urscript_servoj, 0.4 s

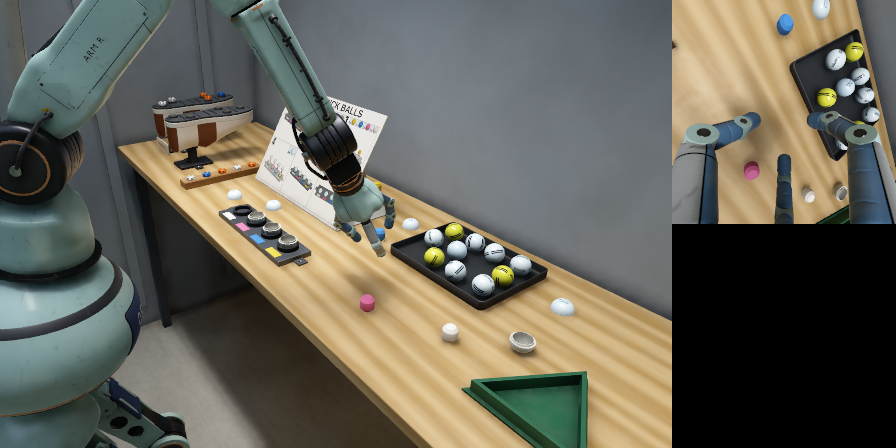R joints 9 28 117 82 16 -46, 527 -26 108, 45 18 -87, 70 -68 22, 61, tips 0 -39 147, 33 19 147, -33 20 147. Torso joints 286. Base. Camera 147 -823 585, 31 83 -46, 94 -35 0
servoj([0.1645, 0.4935, 2.0386, 1.4341, 0.2791, -0.7998])
rq_move(146)
set_thumb([0.000, -0.039, 0.147])
set_index([0.033, 0.019, 0.147])
set_middle([-0.033, 0.020, 0.147])
set_torso([0.286])
set_base([0.000, 0.000, 0.0000])

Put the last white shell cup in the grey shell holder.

servoj([0.2744, 0.6066, 1.8441, 1.1804, 0.2417, -0.4350])
rq_move(145)
set_middle([-0.033, 0.019, 0.146])
set_base([0.000, 0.000, -0.0001])
